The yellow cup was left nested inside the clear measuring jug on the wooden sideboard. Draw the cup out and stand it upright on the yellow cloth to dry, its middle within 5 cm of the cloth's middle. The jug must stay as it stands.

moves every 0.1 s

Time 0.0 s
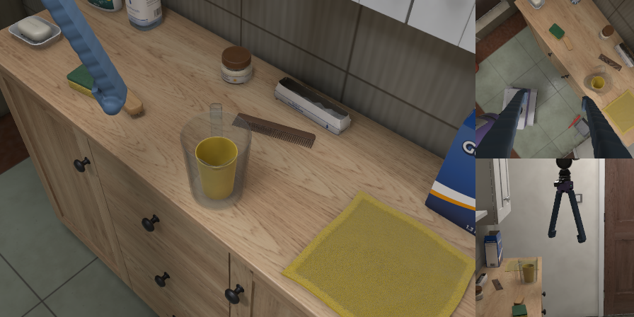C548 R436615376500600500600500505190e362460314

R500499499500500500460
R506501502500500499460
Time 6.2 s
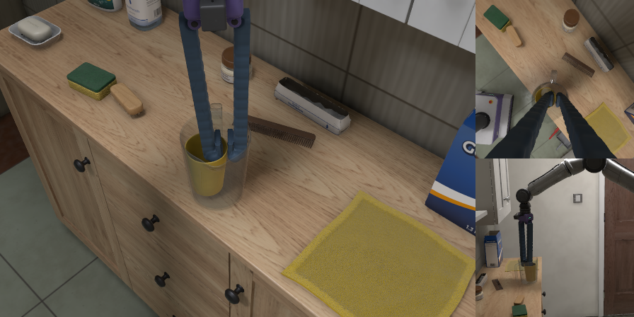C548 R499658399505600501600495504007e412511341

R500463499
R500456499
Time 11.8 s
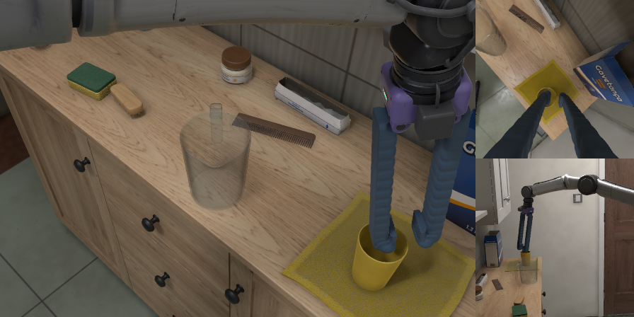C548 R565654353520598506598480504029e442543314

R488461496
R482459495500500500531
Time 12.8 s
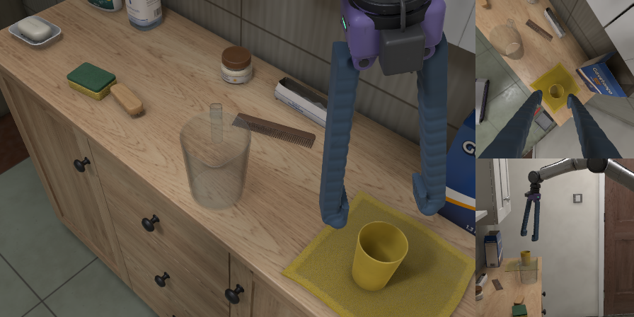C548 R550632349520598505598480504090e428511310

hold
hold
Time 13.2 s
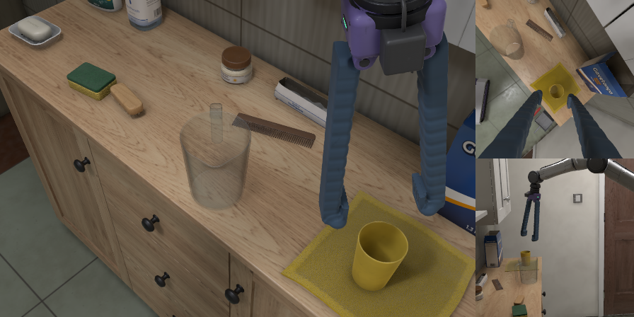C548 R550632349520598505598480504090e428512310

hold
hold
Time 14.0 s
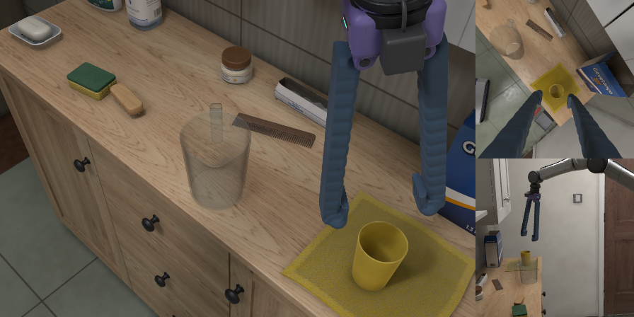C548 R551632349520598505598480504090e428512310

done
